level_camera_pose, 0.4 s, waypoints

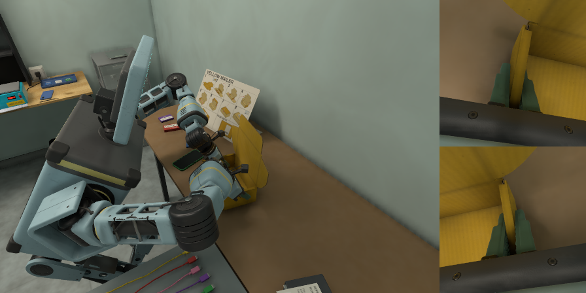R 82 734 695, 59 78 20, 32 0 -95, 9. L 10 754 908, 56 80 19, 32 0 -95, 9. Base. Camera 783, -2 59 81, 100 3 0
R521684424559578520532500405009 L502688477556580519532500405009 B500500500

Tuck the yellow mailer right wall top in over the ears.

R521686424558579520532500405008 L503688477559579519531499405000
